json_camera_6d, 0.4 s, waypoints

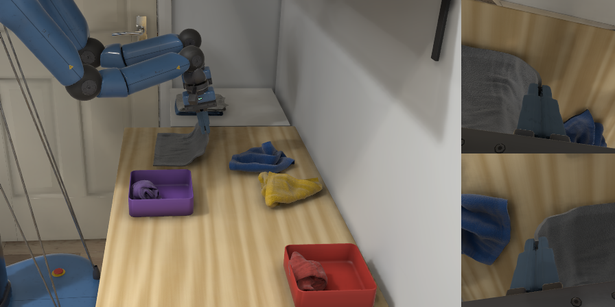R -77 -76 1759, 16 88 44, -98 19 -2, 4. L -97 -165 1944, 15 88 44, 98 -18 2, 3. Base. Camera 1590, 3 -90 -43
{"right": {"position": [-0.077, -0.076, 1.759], "rotation": [0.098, 0.428, -0.898, -0.982, 0.185, -0.019], "gripper": 0.004}, "left": {"position": [-0.097, -0.165, 1.944], "rotation": [-0.093, -0.434, 0.896, 0.984, -0.176, 0.017], "gripper": 0.003}, "base": [0.000, 0.000, 0.000]}

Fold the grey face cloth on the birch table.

{"right": {"position": [-0.126, -0.075, 1.756], "rotation": [0.076, 0.429, -0.900, -0.954, 0.295, 0.060], "gripper": 0.006}, "left": {"position": [-0.141, -0.166, 1.947], "rotation": [-0.069, -0.431, 0.900, 0.956, -0.286, -0.064], "gripper": 0.001}, "base": [0.000, 0.000, 0.000]}
